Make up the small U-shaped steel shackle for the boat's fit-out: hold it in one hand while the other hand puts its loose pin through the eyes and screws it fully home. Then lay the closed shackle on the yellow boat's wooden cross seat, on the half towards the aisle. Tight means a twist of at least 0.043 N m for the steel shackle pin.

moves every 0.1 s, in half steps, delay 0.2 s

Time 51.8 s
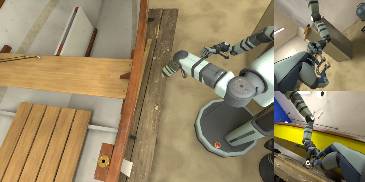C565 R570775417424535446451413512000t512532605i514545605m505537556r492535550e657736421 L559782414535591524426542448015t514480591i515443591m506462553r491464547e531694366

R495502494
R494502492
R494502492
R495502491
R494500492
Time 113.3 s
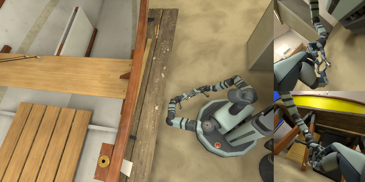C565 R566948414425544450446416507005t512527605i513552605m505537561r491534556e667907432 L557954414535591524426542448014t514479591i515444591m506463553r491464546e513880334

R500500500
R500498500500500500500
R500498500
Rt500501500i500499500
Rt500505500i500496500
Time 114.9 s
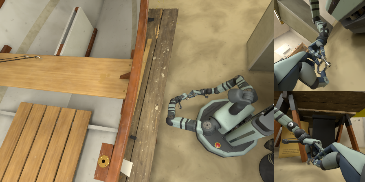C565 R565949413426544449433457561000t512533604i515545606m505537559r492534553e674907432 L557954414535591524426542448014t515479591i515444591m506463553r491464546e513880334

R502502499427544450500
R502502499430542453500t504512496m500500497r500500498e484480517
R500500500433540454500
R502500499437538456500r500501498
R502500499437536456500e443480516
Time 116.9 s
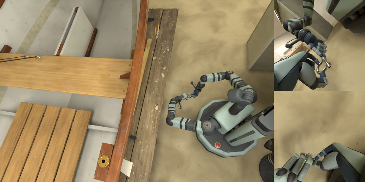C565 R565950412426544450541589517000t512531605i514546605m506538553r491536547e651893439 L557954414535591524426542448014t513479591i515444591m506463553r491464546e513880334

R505498504550470535500t500495500i499505500m500500502r500499501
R505494506571458549500t501494499r500499504e574520499
R507492505576456550500t501496499m500499506r500498505e584526492 Lt501490495
R506494503570460547500t501499500i500502500m500499503r500498505e581524487
R505494504564462545500m500498504r500499505
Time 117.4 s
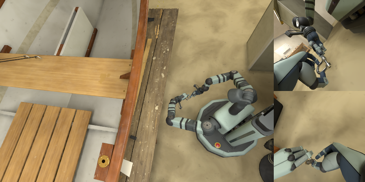C565 R566949413426544449505579561005t512527604i513550605m506538554r492535549e662895440 L557954414535591524426542448014t513479591i515444591m506463553r491464546e513880334

R504496503563462544500t500501500m500499503
R502496504564464545500m500499503e543530475
R500498504568462548500
R499498503575456553500m500500502
R498496501584452557500e496524484
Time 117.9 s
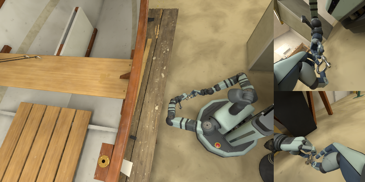C565 R567948414426544449454523586004t513527604i513552605m506535560r492533555e679901436 L557954414535591524426542448014t513479591i515444591m506463553r491464546e513880334

R498496501588450560500
R497498499585450559500m500501501
R494500497585450559500
R492504493587450558500
R488504490586450557500
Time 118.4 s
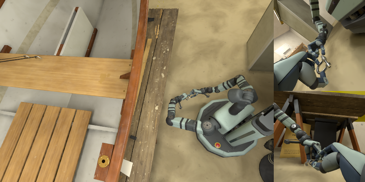C565 R567948414426544450435436540004t513527604i513551605m506536562r492534555e676906433 L557954414535591524426542448014t513479591i515444591m506463553r491464546e513880334

R490504489572456548500
R495502496538476525500
R501500497510492506500
Lt502489495
R500498500
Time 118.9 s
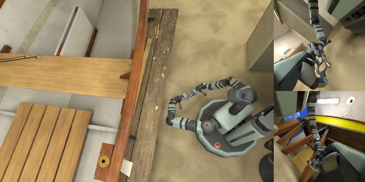C565 R565949412425544450464410475005t513527604i513552605m506536562r492534555e658908430 L557954414535591524426542448014t513479591i515444591m506463553r491464546e513880334

Rt500502500i500498500
Rt500504500i500496500
R500496500495504498500i500495500
R500496500484510490500t500504500i501495500
R500498500468518478500t500504500i501495500e537504501
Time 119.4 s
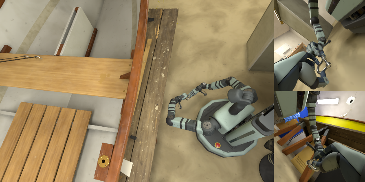C565 R564949412426544449464410475001t513529604i513549605m506536562r492534555e658908431 L557954414535591524426542448014t514479591i515444591m506463553r491464546e513880334

R500500500445532463500i501495500
R500500500428544452500t500502499i500498499
R500500500420546447500t501506498i501493497m500500499r500500499
R500500500420546447500t502511496i502489495m500500497r500500497
R500502500420546447500t503514495i502490495
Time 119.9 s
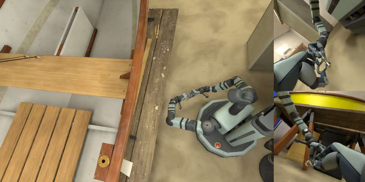C565 R564949413425544450438427529000t512530605i514545606m506536562r492534555e669908431 L557954414535591524426542448014t514479591i515444591m506463553r491464546e513880334

R500502500420546447500t503519494i502489495m500500497e530494500
R501502497422546446500m500500497r500500498
R503502496425546447500t504517495r500500498
R501500497430542453500i500488495m500500497r500500498e484480517
R500500500434538456500
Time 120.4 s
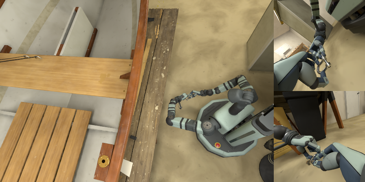C565 R565950412426543449446506584000t510533604i517542605m506537558r492534552e678906432 L557954414535591524426542448014t514479591i515444591m506463553r491464546e513880334

R500500500437536456500t506514495i499486494m500500497r500501498e456478519
R500500500437536456500
R500502500436538455500t507514495i498486494r500501498
R501500502431542450500t504512496i497488495m500501498
R501500502435538453500e428482504
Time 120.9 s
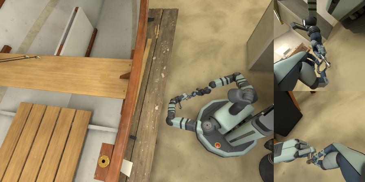C565 R565950412425543449492570571000t510536604i520541605m506537554r491534549e670900437 L557954414535591524426542448014t514479591i515444591m506463553r491464546e513880334

R502500499460522471500t506511496r500501499
Rt508512497i502490496 Li501511496
Rr500501499
Rt509514496i502489496
Rt507502501i499502501m500500502r500500502
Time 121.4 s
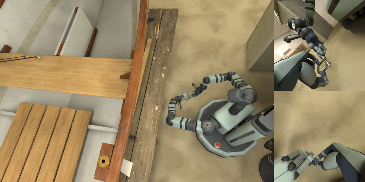C565 R565950412425544450526588539000t505534604i515540605m506538553r491536547e657897438 L558954414535591524426542448014t515479591i515444591m506463553r491464546e513880334

R500500496503498501500t507502500i499501500m500499505r500499504
R500502496504496503500t507510497i501491496m500499506r500499505
R500500496504494503500t506511497i501490496m500500502r500499502
R501500497504496503500t505510497i501492497r500500499
Ri501494498
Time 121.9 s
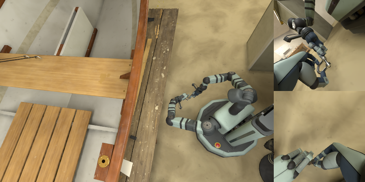C565 R565950412426544450525588541000t507533605i514541605m506536557r492535551e657897438 L558954414535591524426542448014t514479591i514443592m506463553r491464546e513880334

Ri501495498m500500499
Rt505510498
hold
Rr500500501
Rm500500501
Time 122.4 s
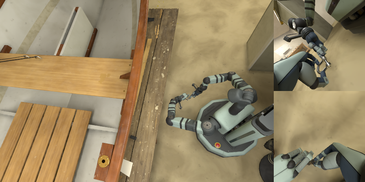C565 R565950412426544450524588542000t507532605i515541605m506537556r491535549e657897438 L558954414535591524426542448014t514479591i514443592m506463553r491464546e513880334

R499500498501498502500t503506499i500497499
R499500498503496505500t501501500i500499500m499500500r500500499
R499500498505496506500t500499500i500501500m500500499r500500499
R501498497510494506500
R501498497514492509500t501499499i500501500
R499500498521486514500t501499500
